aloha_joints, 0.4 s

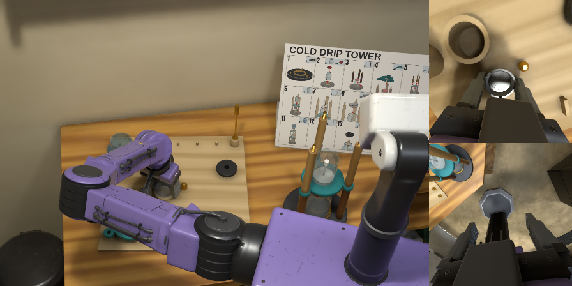R joints 146 42 68 122 101 104 -142, 342 -109 409, 0 0 -100, 0 -100 0, 94. L joints 69 83 80 93 -79 -56 13, 458 497 30, 20 -4 -98, -21 -98 0, 58. Torso joints 815. Base. Camera -529 100 1377, 65 17 -74, 28 -96 2
[1.208, 1.453, 1.404, 1.616, -1.380, -0.981, 0.230, 0.61, 2.548, 0.727, 1.195, 2.128, 1.761, 1.816, -2.477, 1.00, 0.815, 0.000, 0.000, 0.000]

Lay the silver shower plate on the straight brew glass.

[1.256, 1.480, 1.428, 1.678, -1.365, -1.070, 0.274, 0.56, 2.549, 0.728, 1.195, 2.130, 1.761, 1.817, -2.477, 1.00, 0.815, 0.000, 0.000, 0.000]
